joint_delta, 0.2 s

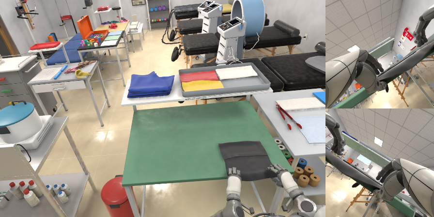R joints 27 35 -80 95 -72 -68 118, 566 -59 8, 83 15 -53, 52 10 85, 30, tips 15 26 134, 25 72 135, 6 73 135, -12 71 131. L joints 20 47 -69 96 -83 -51 131, 576 138 8, 81 -25 -53, -51 16 -85, 30, tips 14 -25 134, 25 -71 136, 7 -71 135, -11 -71 131. Torso joints 682. Base. Camera -148 493 1028, 82 0 -57, -7 -99 -10

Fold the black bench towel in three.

R499499499500498499501493t501504500i500496500m500496500r500495500 L504503491501502493502491t501496500i500505500m500505500r500505500 T501 B500500500
